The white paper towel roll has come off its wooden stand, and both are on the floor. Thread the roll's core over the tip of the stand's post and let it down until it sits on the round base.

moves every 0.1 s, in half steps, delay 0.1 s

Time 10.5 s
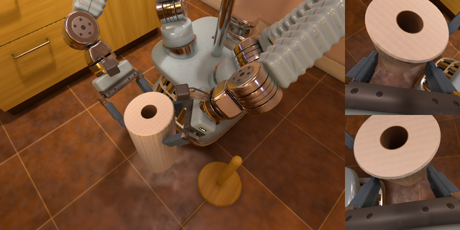C559 R481617320549575456432502427094e475546418 L501616311436576511516499599094e594543352

R609472482497484497500 L590472495500492500500
R612474485497484497500 L593476497500492500500
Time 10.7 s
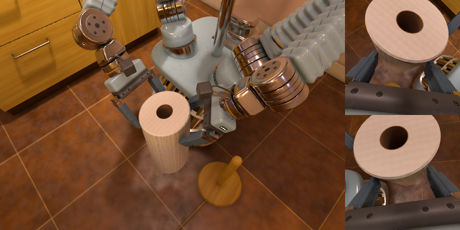C559 R490614318551575458435502424094e478546417 L510614310435576509512498599094e602545356

R610476486497486497500 L591480497502492501500
R613480487499486498500 L593482499502492501500
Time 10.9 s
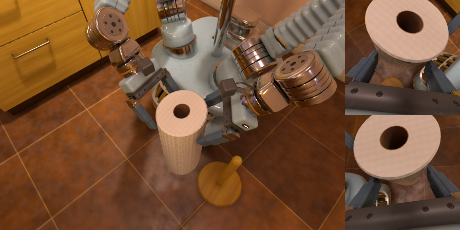C559 R500612317553575460437502422094e481545416 L520611309435576507509499600094e609547361

R615482487499486498500 L596484500501492502500e551528550
R613484489499484498500 L594486501500492500500e547530549
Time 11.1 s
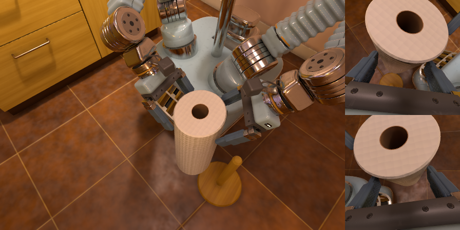C559 R509611315554575462440503420094e485545415 L530610308435576505506498600094e614550367

R614486491497484497500 L594488501502492501500
R614488493497486497500 L592490501502492501500
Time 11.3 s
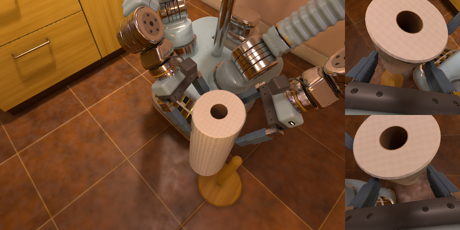C559 R519610314555575464443503418094e488545413 L540609308435576503502499600094e619553372

R614490493499486498500 L594492503501492502500
R606492493499486498500 L586494503500492500500
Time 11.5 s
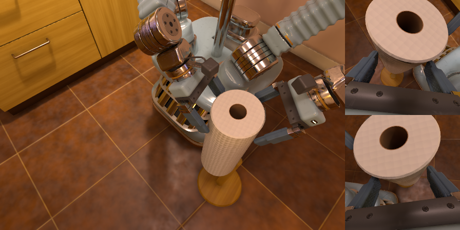C559 R529609313557575465445502416094e492546412 L550608307435576501499498600094e623555377

R598494495499486498500 L578496503500492500500
R578494497497490497500 L557498503e516516520
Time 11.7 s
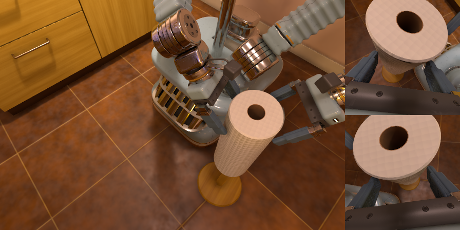C559 R538609312558575468448503414094e496547409 L559608307435576499496498600094e625557382

R560494500497492497500 L538498504502498501500
R535494500 L514498504502500501500
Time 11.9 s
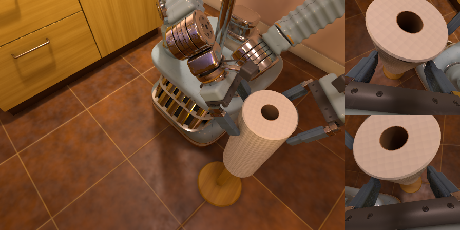C559 R544609312558575469450503413094e499547408 L565608307435576497494498600094e626559385

hold
R513496503
